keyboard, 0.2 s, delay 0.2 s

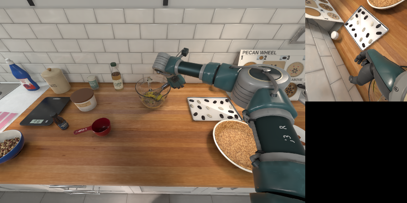R 151 371 589, 19 43 88, 60 67 -45, 51, tips 15 13 124, 21 80 125, 4 79 125, -13 79 122, -28 81 109. Base. Head 0 44. Camera 520, 0 70 72, 100 0 0

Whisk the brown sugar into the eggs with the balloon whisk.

> w1 x10 thumb -1 -3 0 index 1 0 0 middle 0 -1 0
